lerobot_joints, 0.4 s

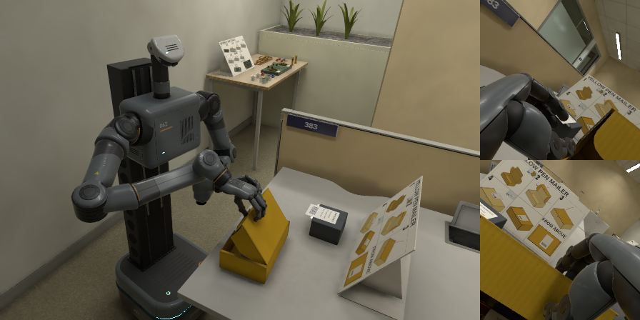R joints 46 63 -56 133 21 -68 71, 554 -74 181, 30 9 -95, 92 23 32, 37, tips 17 21 123, 26 74 125, 6 76 124, -15 71 121. L joints 5 24 -64 112 -75 -94 163, 459 70 136, 97 -17 -14, -20 -96 -20, 24, tips 17 -27 124, 25 -67 125, 6 -67 125, -14 -67 121. Torso joints 549. Base. Camera 1045 -814 875, -52 70 -49, 78 62 5
{"right_j1.pos": 46.0, "right_j2.pos": 62.5, "right_j3.pos": -56.1, "right_j4.pos": 133.2, "right_j5.pos": 21.0, "right_j6.pos": -68.0, "right_j7.pos": 71.0, "right_grip.pos": 39, "right_thumb_x.pos": 16.7, "right_thumb_y.pos": 21.2, "right_thumb_z.pos": 123.3, "right_index_x.pos": 26.0, "right_index_y.pos": 73.6, "right_index_z.pos": 124.7, "right_middle_x.pos": 5.6, "right_middle_y.pos": 76.0, "right_middle_z.pos": 124.4, "right_ring_x.pos": -14.8, "right_ring_y.pos": 71.2, "right_ring_z.pos": 121.0, "left_j1.pos": 5.4, "left_j2.pos": 24.3, "left_j3.pos": -63.8, "left_j4.pos": 112.4, "left_j5.pos": -75.2, "left_j6.pos": -93.8, "left_j7.pos": 163.4, "left_grip.pos": 25, "left_thumb_x.pos": 17.3, "left_thumb_y.pos": -26.6, "left_thumb_z.pos": 123.7, "left_index_x.pos": 25.4, "left_index_y.pos": -67.2, "left_index_z.pos": 124.7, "left_middle_x.pos": 5.6, "left_middle_y.pos": -67.3, "left_middle_z.pos": 124.8, "left_ring_x.pos": -14.4, "left_ring_y.pos": -67.4, "left_ring_z.pos": 121.2, "t1.pos": 549.2, "forward.pos": 0.0, "left.pos": 0.0, "turn_left.pos": 0.0}

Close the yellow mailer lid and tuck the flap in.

{"right_j1.pos": 33.6, "right_j2.pos": 63.7, "right_j3.pos": -58.6, "right_j4.pos": 134.9, "right_j5.pos": -5.6, "right_j6.pos": -60.7, "right_j7.pos": 79.9, "right_grip.pos": 33, "right_thumb_x.pos": 16.8, "right_thumb_y.pos": 24.8, "right_thumb_z.pos": 123.3, "right_index_x.pos": 26.0, "right_index_y.pos": 72.1, "right_index_z.pos": 124.7, "right_middle_x.pos": 5.6, "right_middle_y.pos": 75.7, "right_middle_z.pos": 124.2, "right_ring_x.pos": -14.2, "right_ring_y.pos": 70.4, "right_ring_z.pos": 120.8, "left_j1.pos": -2.0, "left_j2.pos": 39.4, "left_j3.pos": -61.5, "left_j4.pos": 126.4, "left_j5.pos": -74.4, "left_j6.pos": -93.2, "left_j7.pos": 166.0, "left_grip.pos": 25, "left_thumb_x.pos": 17.5, "left_thumb_y.pos": -26.3, "left_thumb_z.pos": 123.5, "left_index_x.pos": 25.5, "left_index_y.pos": -68.0, "left_index_z.pos": 124.5, "left_middle_x.pos": 5.6, "left_middle_y.pos": -67.5, "left_middle_z.pos": 124.8, "left_ring_x.pos": -14.1, "left_ring_y.pos": -67.5, "left_ring_z.pos": 121.1, "t1.pos": 548.8, "forward.pos": 0.0, "left.pos": 0.0, "turn_left.pos": 0.0}
